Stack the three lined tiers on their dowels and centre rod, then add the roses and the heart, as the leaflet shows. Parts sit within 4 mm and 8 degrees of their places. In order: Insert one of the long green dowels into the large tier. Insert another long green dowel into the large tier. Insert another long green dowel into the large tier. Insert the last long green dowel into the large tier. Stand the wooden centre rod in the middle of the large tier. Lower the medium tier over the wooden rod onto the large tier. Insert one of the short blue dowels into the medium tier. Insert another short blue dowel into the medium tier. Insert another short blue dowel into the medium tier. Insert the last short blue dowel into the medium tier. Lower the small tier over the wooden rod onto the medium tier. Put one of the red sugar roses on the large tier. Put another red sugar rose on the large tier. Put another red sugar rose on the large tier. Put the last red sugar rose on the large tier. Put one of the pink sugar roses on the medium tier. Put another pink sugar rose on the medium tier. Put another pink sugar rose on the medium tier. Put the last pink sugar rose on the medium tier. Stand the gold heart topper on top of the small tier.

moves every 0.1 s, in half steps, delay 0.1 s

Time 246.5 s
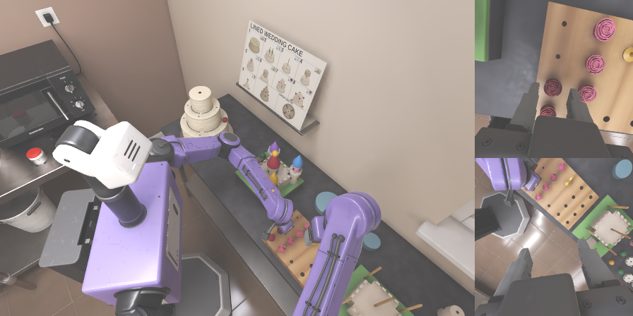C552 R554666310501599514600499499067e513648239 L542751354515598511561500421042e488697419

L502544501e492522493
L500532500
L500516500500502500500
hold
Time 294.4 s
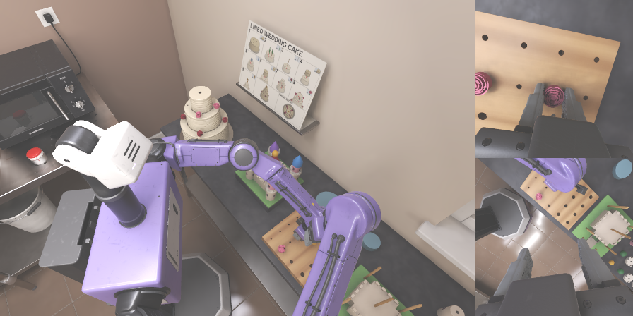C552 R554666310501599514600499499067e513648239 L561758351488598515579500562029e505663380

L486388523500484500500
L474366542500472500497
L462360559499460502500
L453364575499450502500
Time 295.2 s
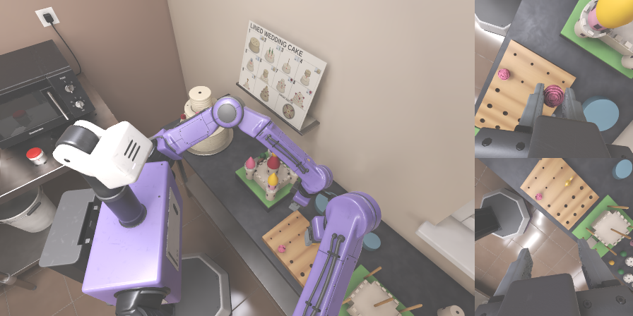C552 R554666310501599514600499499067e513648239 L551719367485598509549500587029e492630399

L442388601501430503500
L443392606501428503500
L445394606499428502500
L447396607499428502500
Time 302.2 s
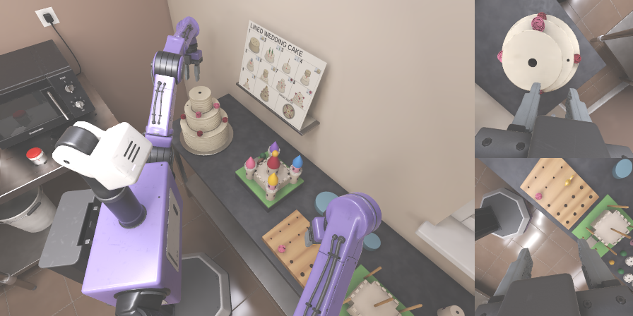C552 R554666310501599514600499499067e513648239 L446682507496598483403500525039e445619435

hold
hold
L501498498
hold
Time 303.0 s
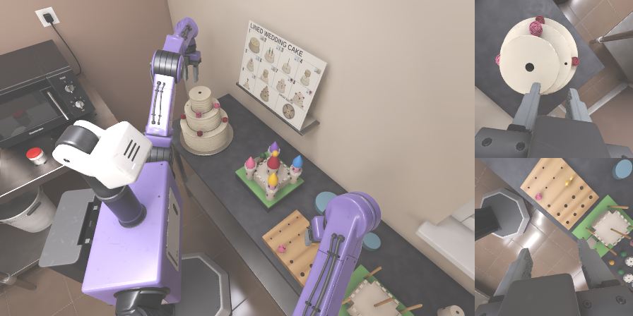C552 R554666310501599514600499499067e513648239 L445682506496598482403500525039e445617433

hold
hold
L503500499
L510504495499498502500
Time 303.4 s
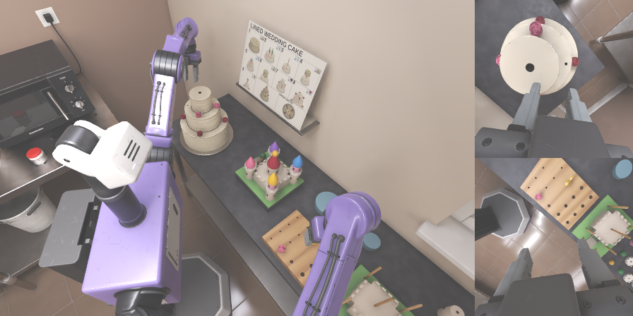C552 R554666310501599514600499499067e513648239 L445682506496598482403500525039e445617433

L522508490497494501500
L537512483495490503500e505500497
L550516476492486504500e504500499
L563520468492484506500e507500498
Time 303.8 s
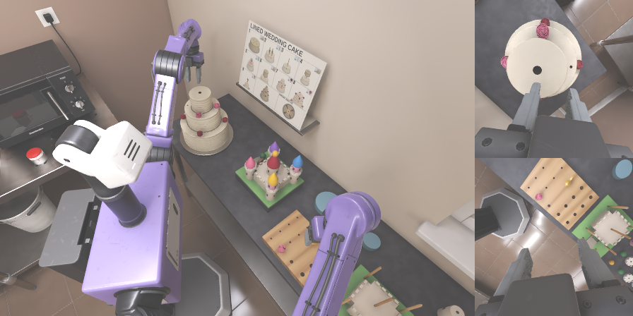C552 R554666310501599514600499499067e513648239 L449684504495598480402500521039e446617432

L575524461491482510500e512500495
L587526450490480511500e514500494
L599526441491476516500e517500493
L607526429490474518500e520498492
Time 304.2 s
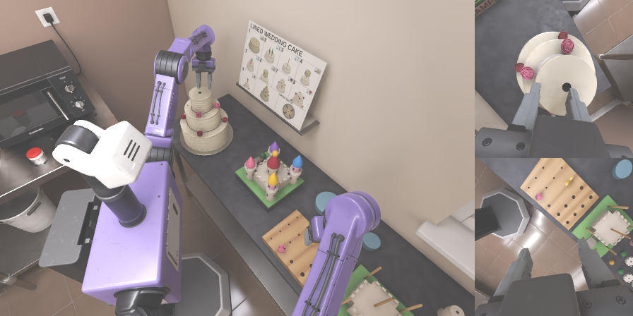C552 R554666311501599514600499499067e513648239 L462688497492596474401495511039e448617432

L612524418493474521500e520498490
L617522405495474523500e521498488
L620520396498474525500e521498486
L620514383502474528500e523498486
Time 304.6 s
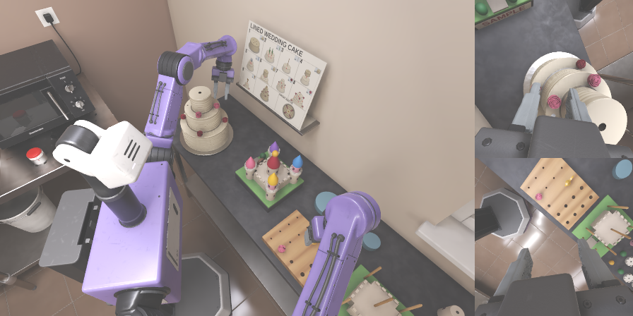C552 R554666311501599514600499499067e513648239 L482692483484594468402482496039e452616430

L618510374507474530500e524496485
L614504362514474530500e524496485
L606502353518474529500e522496484
L598498345522474524500e519498487
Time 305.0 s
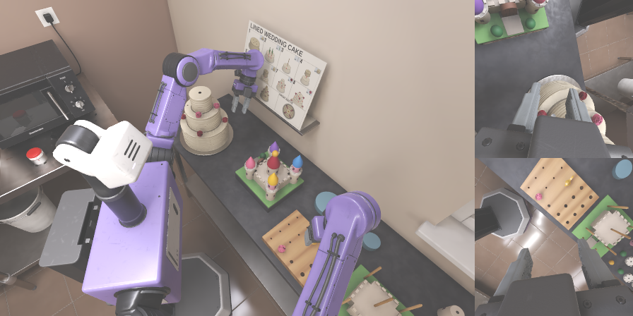C552 R554666311501599514600499499067e513648239 L502694462472591470408466480039e456616427

L590496338523472520500e516500490
L582490331525470512500e512502495
L572482328525468506500e509502499
L559472328527468500500e504502499
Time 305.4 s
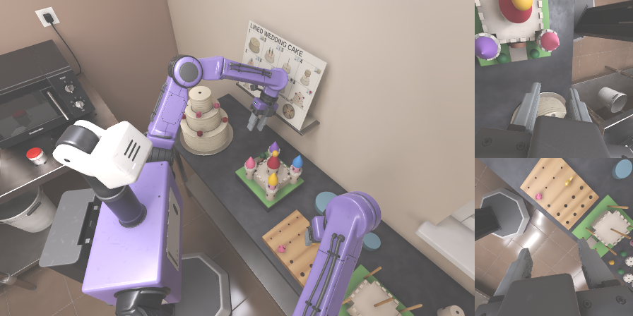C552 R554666310501599514600499499067e513648239 L517693434466591478418460460039e460615425

L548462331527466496500e504502499
L536454335526466490500e502502501
L525448342524466485500e501502503
L514442351521466480500e499502504
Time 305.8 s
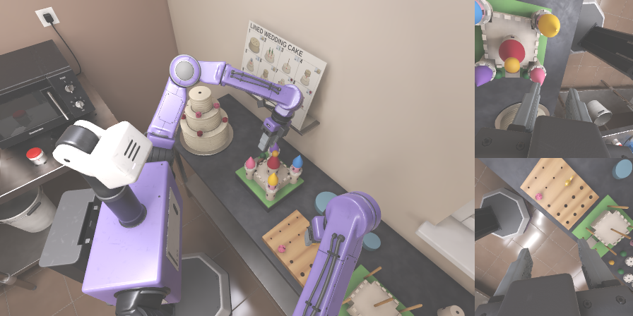C552 R554666310501599514600499499067e513648239 L526687405471595488426470439039e461616424

L505438361516466476500e497502503
L495434370513464473500e497500503
L490434381509466471500e497500503
L484436394505466472500e497500503
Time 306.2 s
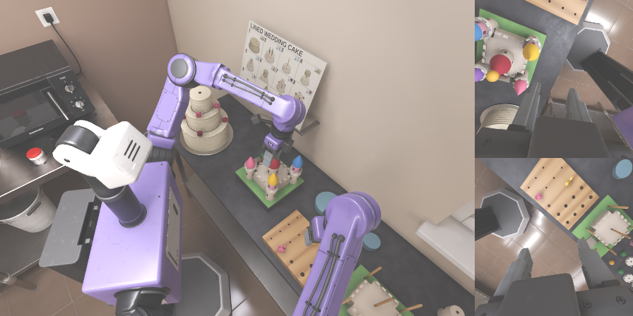C552 R554666310501599514600499499067e513648239 L527676382487599495437488423039e461615424

L480438405500468473500e497502503
L478442417498470474500e497502503
L477446428497474476500e497502503
L479454441496478480500e497500503
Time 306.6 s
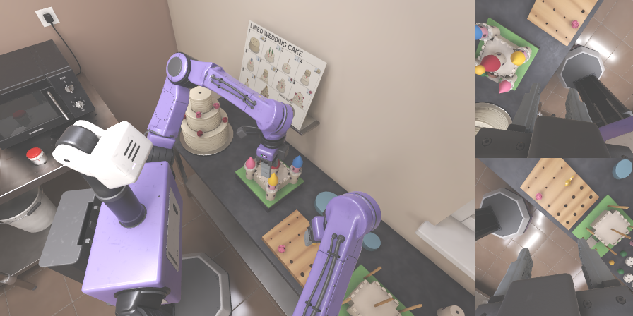C552 R554666310501599514600499499067e513648239 L524666365504600495452498413039e460615425

L480460452495482482500e497500503
L483468463494484486500e497502503
L486476472495488488500e497502503
L491484482496492492500e499502502
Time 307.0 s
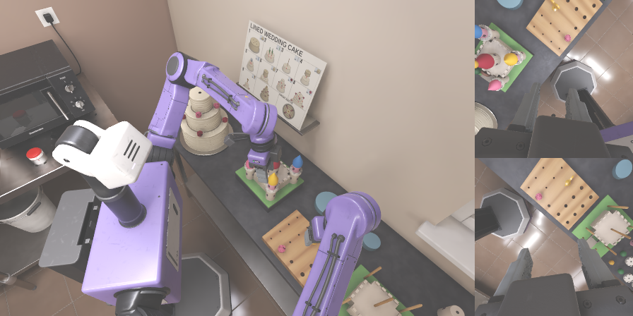C552 R554666310501599514600499499067e513648239 L520659357515599494462501408039e459615425

L495492490
hold
hold
hold
hold
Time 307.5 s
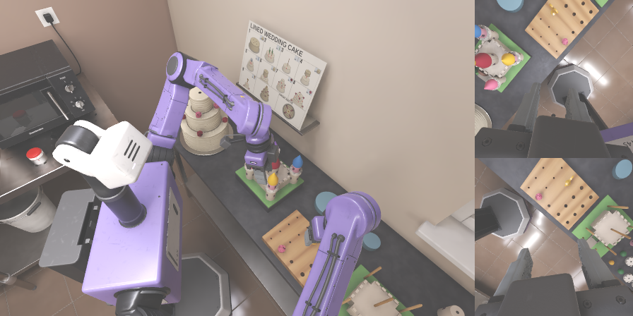C552 R554666310501599514600499499067e513648239 L519658355518598493464500407039e459615425

hold
hold
L499502502
hold
hold
L500500500
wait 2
L506506494
L515516486
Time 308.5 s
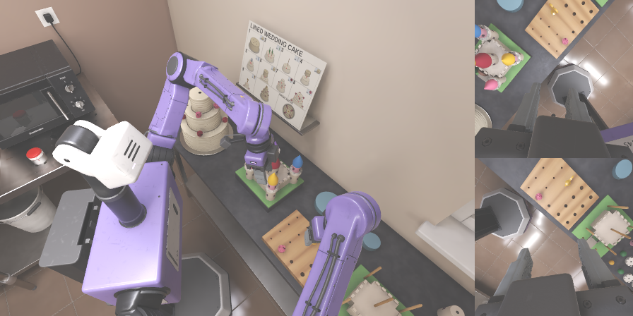C552 R554666310501599514600499499067e513648239 L519658355518598493464500407039e459615425

L526548473
L533582462500500500503
L537616457e559524479
L539634458e567532480
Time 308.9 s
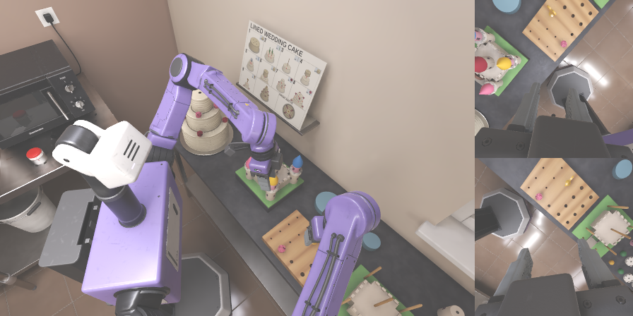C552 R554666310501599514600499499067e513648239 L523664352518598494464500407042e463616422

L541642458498500499500e573538475
L543644457e574540467
L544644460e574544461
L546644460e572550458
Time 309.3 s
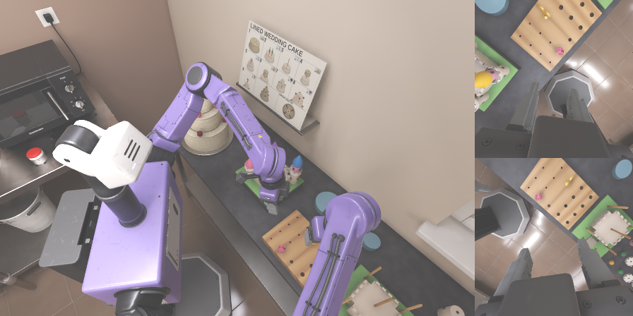C552 R554666310501599514600499499067e513648239 L530688345517598494464500407042e476621418

L543646465e570556457
L537650470e566562458
L530652478e561566461
L523654482e556574463
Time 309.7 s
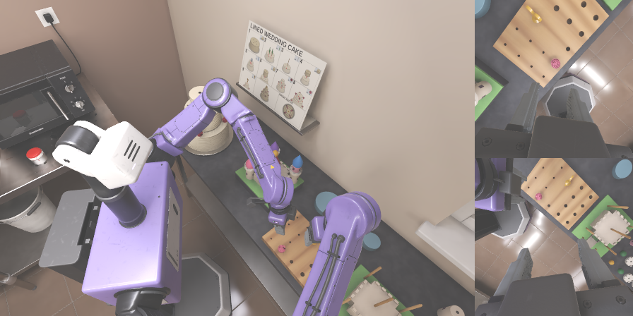C552 R554666310501599514600499499067e513648239 L538713338517598494464500407042e488630410

L516648488
L511642493
L506616496
L501588498e522550484
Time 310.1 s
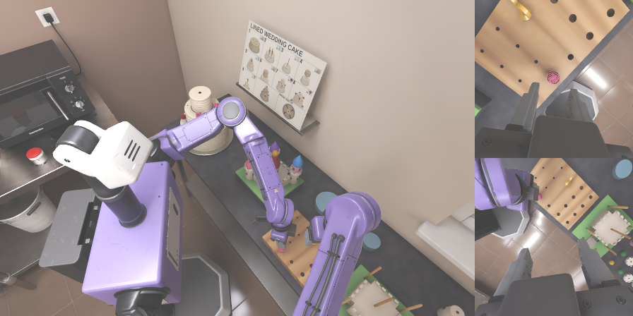C552 R554666310501599514600499499067e513648239 L541738336517598493464500407042e497643404

L501552498e513532494
L500526500e506520500
L502508501e501502496
hold
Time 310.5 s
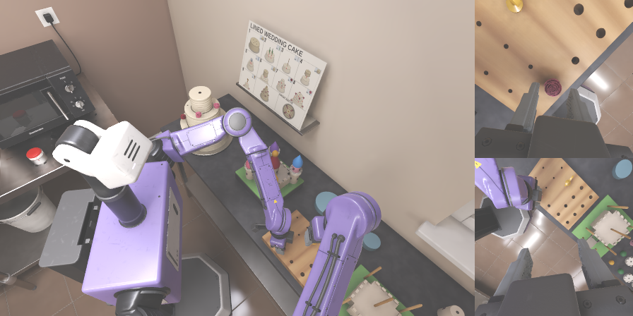C552 R554666310501599514600499499067e513648239 L541750335518598493464500407042e500649401

hold
L500514500
L498532499
L497544501
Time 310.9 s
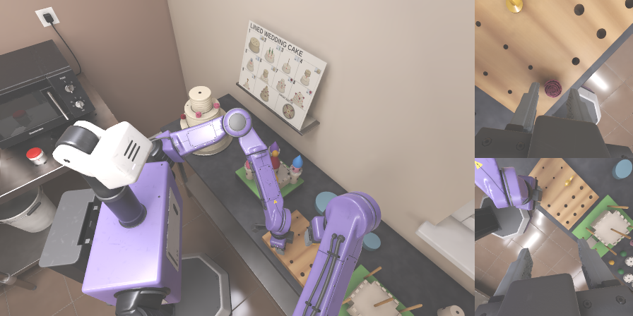C552 R554666310501599514600499499067e513648239 L541751335518598493464500407042e500649401

L497546501
L500530500
hold
hold
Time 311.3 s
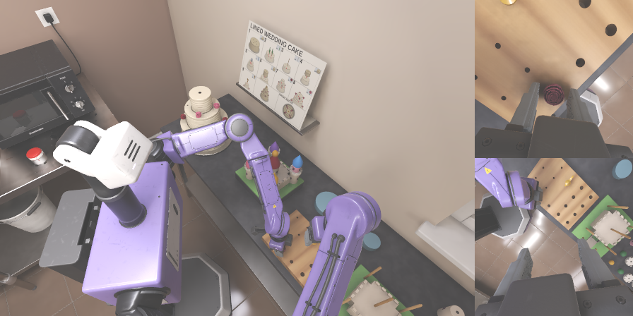C552 R554666310501599514600499499067e513648239 L541758336518598493464500407042e501653399

L499500502500502500494
Le500506506
hold
hold
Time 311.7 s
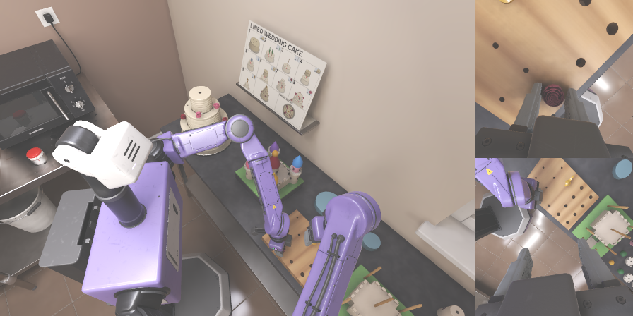C552 R554666310501599514600499499067e513648239 L541759336518598493463500407036e501653399

hold
hold
L500500500500500500491
hold
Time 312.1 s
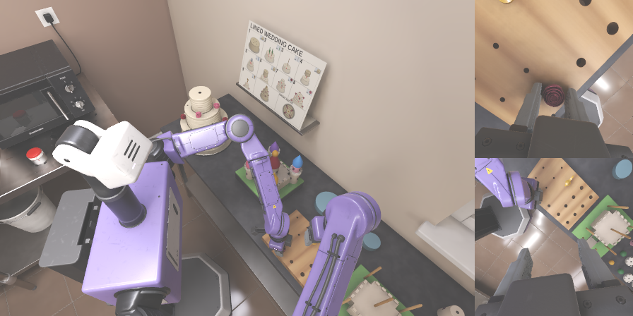C552 R554666310501599514600499499067e513648239 L541759336518598493463500407033e501654399

L500500500
hold
L498500499500500500497
hold
hold
L500500500
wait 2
L500482500
L499462502
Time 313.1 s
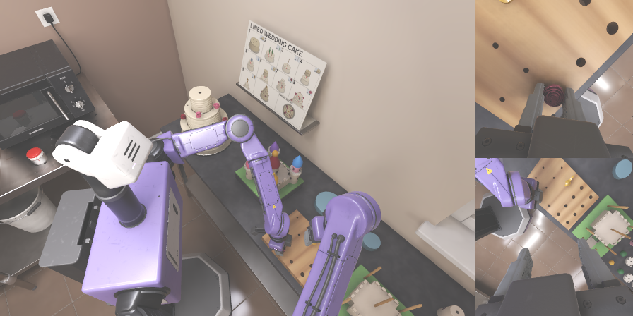C552 R554666310501599514600499499067e513648239 L541759336518598493463500407029e501654399

L494432511500502500500e483460528
L487414527500506500500e471450550
L471406558500516500500e455446582
L455410588500526500500e435450609
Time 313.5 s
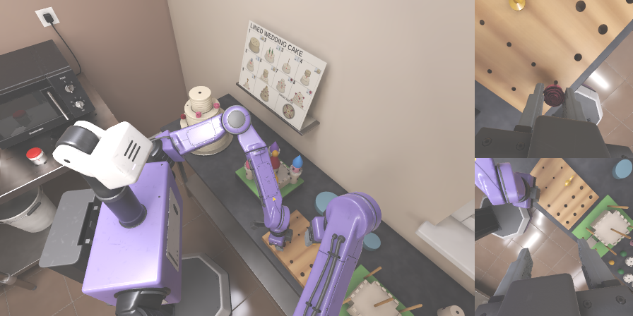C552 R554666310501599514600499499067e513648239 L540747338518598492461500408029e499648403

L441424613500532500500e414460632
L432438627500534500500e397480639
L426452632500534500500e382500639
L423460635501534503500e366520636
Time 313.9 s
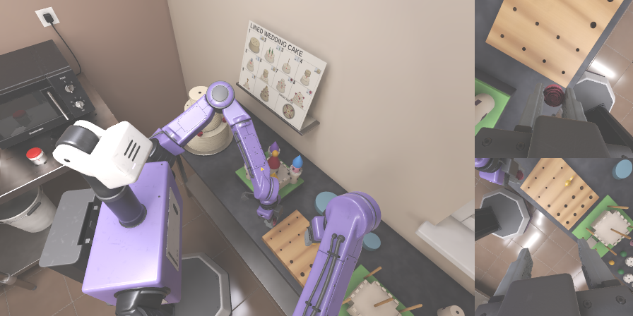C552 R554666310501599514600499499067e513648239 L530734357517598489445500416029e486641423

L421468634501534503500e353540625
L419472634501534503500e335564615
L417478633502532501500
L415480632502530501500
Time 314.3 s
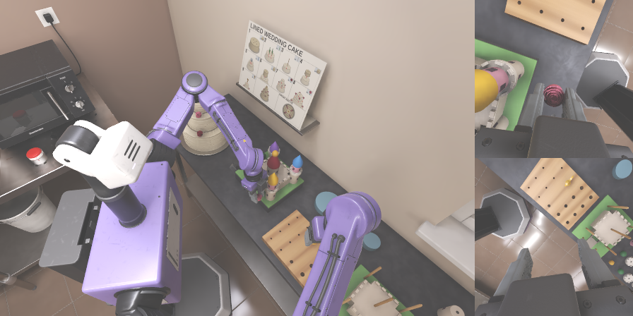C552 R554666310501599514600499499067e513648239 L517728380514598486430500429029e461646446

L412484629502528501500
L409486626501526503500e312696503
L405490625501522503500e327686463
L403492626501518503500
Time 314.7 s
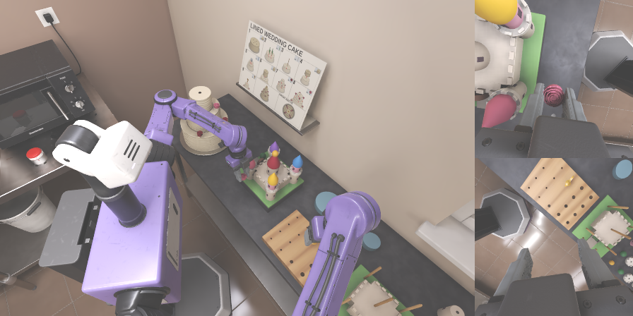C552 R554666311501599514600499499067e513648239 L502725402513598483419500441029e427673455

L397494624503514503500
L393494623503510503500
L392494621503504503500
L389492618501498503500
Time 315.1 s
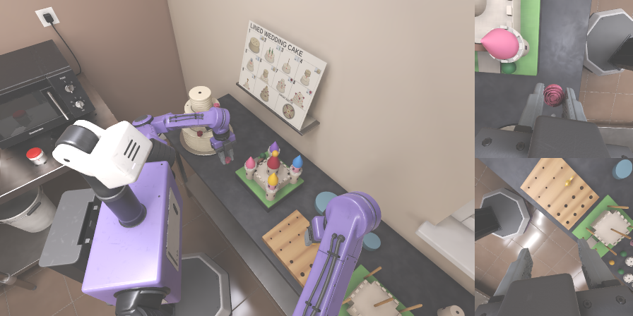C552 R554666310501599514600499499067e513648239 L485723422512598482415501448029e402695443

L387486615501492503500
L388478613501486503500e416474441
L390466614503480503500e427454453
L395456611503476505500
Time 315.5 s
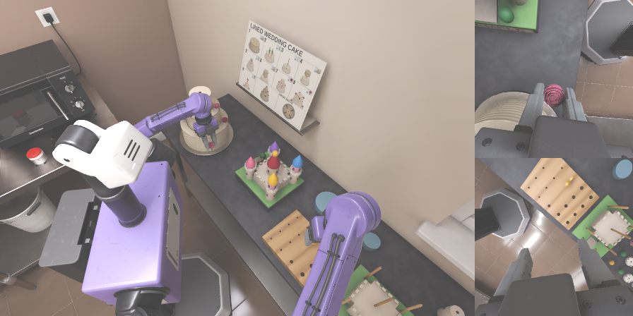C552 R554666310501599514600499499067e513648239 L466721442512598483417501444029e386698430

L402440609501470503500
L411426608501468503500
L422410605501464503500
L435398603501464503500
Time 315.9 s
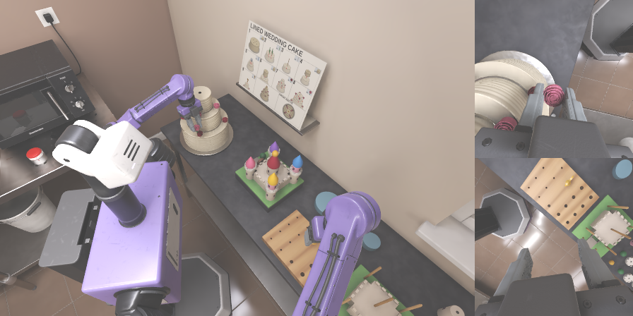C552 R554666310501599514600499499067e513648239 L450710460514598486428500430029e377688425

L447388599499462502500e502416526
L457384600502462501500e513412531
Re500502500 L463386602502460501500e523412535
L469396603502458501500e531414535
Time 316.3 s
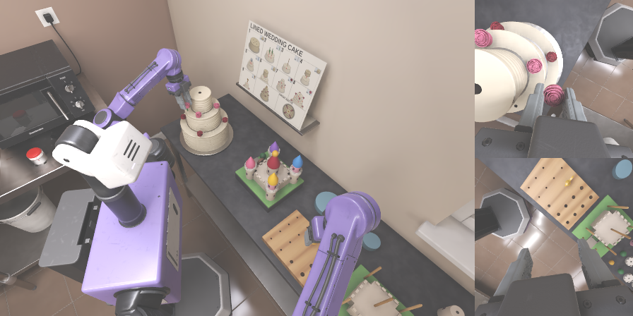C552 R554666310501599514600499499067e513648239 L441692477516598489445500416029e376674429

L476422600499460502500e537432535
L484460589500462500500e536464532
L489514574502470501500e530508531
L492562558502476501500
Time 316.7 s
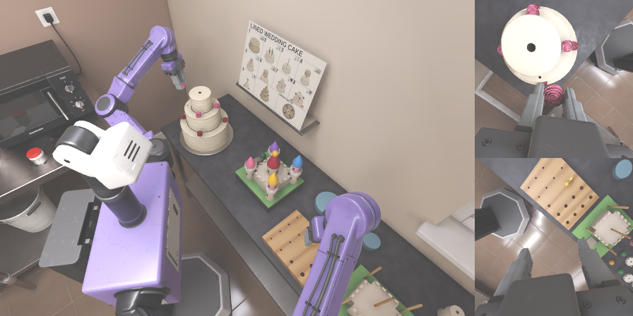C552 R554666310501599514600499499067e513648239 L436679493518598493466499406029e382662435

L495598541502484501500
L498614525502490501500
L501602511
L501580504
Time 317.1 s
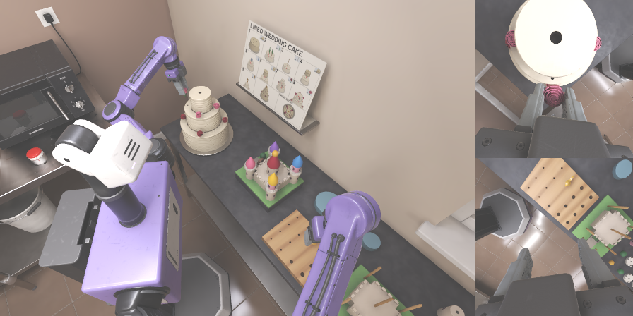C552 R554666311501599514600499499067e513648239 L436695500519598495474500403029e384671437

L500546500
hold
hold
hold
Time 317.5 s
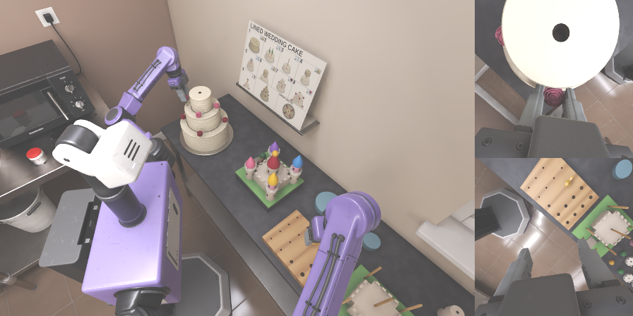C552 R554666310501599514600499499067e513648239 L436704500518598495475500403029e383678436

L500500500
hold
L500504500
L501512496e501514498
L501520496
L501526496
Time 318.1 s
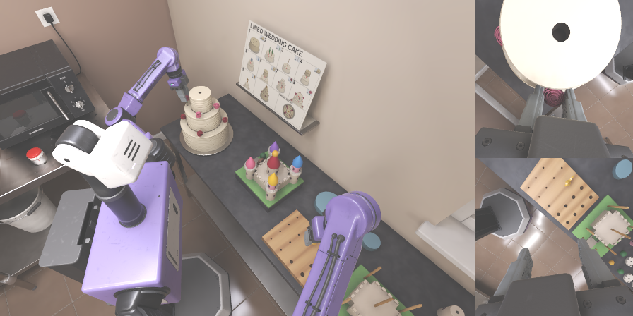C552 R554666310501599514600499499067e513648239 L436705500518598496475500403029e383678436

L501532498
L500538500
L500534500
hold
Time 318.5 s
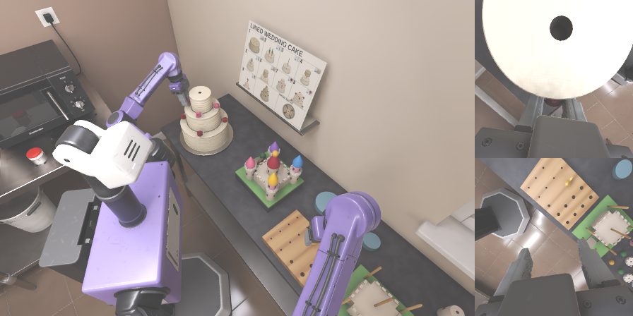C552 R554666310501599514600499499067e513648239 L436711500518598496475500403029e383682435

hold
L500500500500498500500
hold
hold
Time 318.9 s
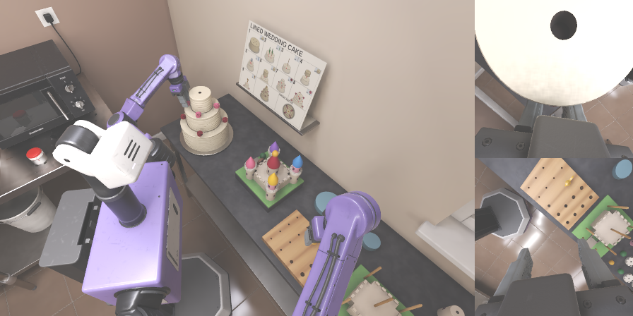C552 R554666310501599514600499499067e513648239 L436712500518598496475500403029e383684434

L500500500500500500510
hold
hold
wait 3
L501480498
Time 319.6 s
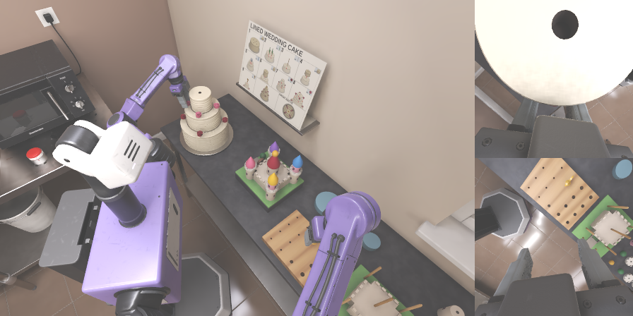C552 R554666310501599514600499499067e513648239 L436712500518598496475500403039e383684434

L501456498
L499418496e499452510
L500390494500500500497e503434516
L504364487e502414513
